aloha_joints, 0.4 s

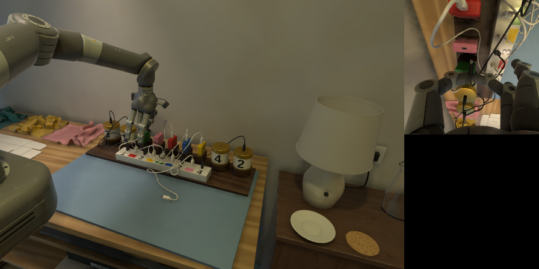R joints -37 81 -62 62 -81 -81 0, 778 149 151, 8 12 -99, -100 -1 -8, 3, tips 0 -16 158, 30 94 176, 0 10 161, -30 94 177. Torso joints 975. Base. Camera -74 -423 627, 84 30 -45, 36 -93 4
[-0.642, 1.409, -1.074, 1.082, -1.417, -1.409, 0.003, 0.02, 0.000, -0.016, 0.158, 0.030, 0.094, 0.176, 0.000, 0.010, 0.161, -0.030, 0.094, 0.177, 0.975, 0.000, 0.000, 0.000]

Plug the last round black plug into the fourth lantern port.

[-0.627, 1.435, -1.065, 1.081, -1.405, -1.380, -0.030, 0.00, 0.000, -0.012, 0.155, 0.030, 0.093, 0.176, 0.000, 0.003, 0.157, -0.030, 0.094, 0.176, 0.976, 0.000, 0.000, 0.000]
